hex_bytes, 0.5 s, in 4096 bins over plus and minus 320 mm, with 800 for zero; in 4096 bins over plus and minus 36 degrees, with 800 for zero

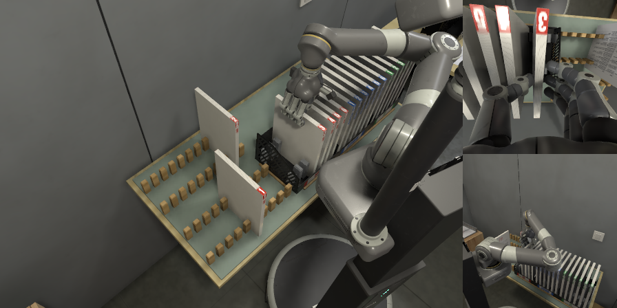R 212 946 834, -4 100 -5, -73 -7 -68, 18, tips 0 -22 175, 30 21 178, 0 20 178, -30 21 178. Base. Camera 1261, -1 82 58, 100 2 0

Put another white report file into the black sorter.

7CF8317558157FC7FFD8A8008027FC800809800800800800800808800800800800
